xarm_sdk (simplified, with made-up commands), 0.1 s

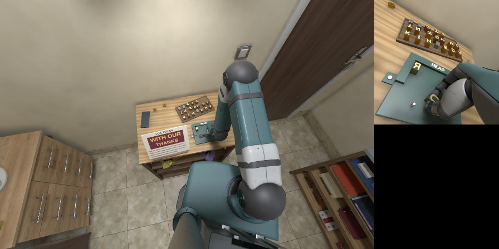R 409 154 32, -15 10 -98, 98 16 -14, 5, tips 16 32 124, 16 59 125, 7 45 62. Base. Head 14 63. Camera 1 188 950, 44 11 -89, 24 -97 0
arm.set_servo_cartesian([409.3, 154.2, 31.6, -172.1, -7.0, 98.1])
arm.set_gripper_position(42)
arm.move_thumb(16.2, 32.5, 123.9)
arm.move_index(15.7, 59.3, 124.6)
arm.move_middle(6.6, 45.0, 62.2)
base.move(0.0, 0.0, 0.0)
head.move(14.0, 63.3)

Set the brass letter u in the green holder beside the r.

arm.set_servo_cartesian([409.0, 154.9, 30.4, -172.1, -0.5, 110.6])
arm.set_gripper_position(0)
arm.move_thumb(16.3, 40.3, 121.3)
arm.move_index(16.6, 51.4, 122.5)
arm.move_middle(6.6, 45.1, 62.2)
base.move(-0.1, 0.0, 0.0)
head.move(13.9, 63.2)
